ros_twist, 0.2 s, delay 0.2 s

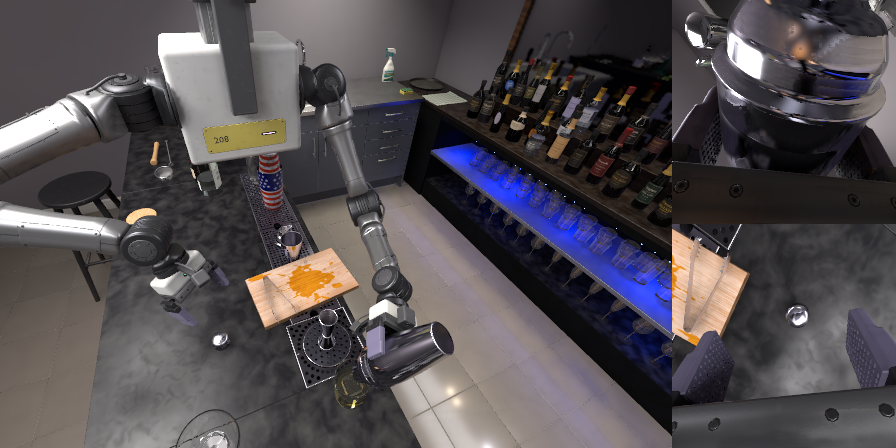R 413 -185 1180, 27 33 -90, 70 -71 -5, 94. L 680 128 1177, 86 -51 1, 42 71 -56, 83. Base. Camera 857 -103 1745, -67 33 -67, 40 91 5

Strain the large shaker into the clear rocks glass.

right_twist: {linear: {x: 0.000, y: 0.000, z: 0.000}, angular: {x: 0.00, y: 0.00, z: 0.00}}
right_gripper: {position: 0.094}
left_twist: {linear: {x: -0.009, y: -0.018, z: 0.006}, angular: {x: 0.15, y: -0.09, z: 0.00}}
left_gripper: {position: 0.073}
cmd_vel: {linear: {x: 0.000, y: 0.000}, angular: {z: 0.00}}
